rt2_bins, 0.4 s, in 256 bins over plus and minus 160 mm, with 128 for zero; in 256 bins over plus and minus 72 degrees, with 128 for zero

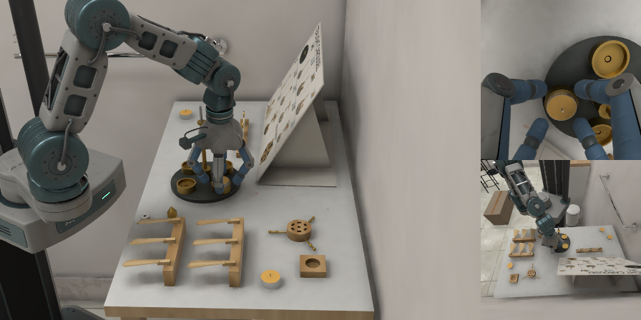R 372 272 46, -6 3 -100, -48 87 5, 53, tips 0 -36 158, 35 0 158, 0 36 158, -36 0 157. Base. Camera 1058 -693 803, -47 72 -52, 85 53 -3

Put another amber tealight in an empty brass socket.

0 159 105 147 127 127 120 171 128 128 128 128 128 128 128 128 128 128 128 128 128 128 128
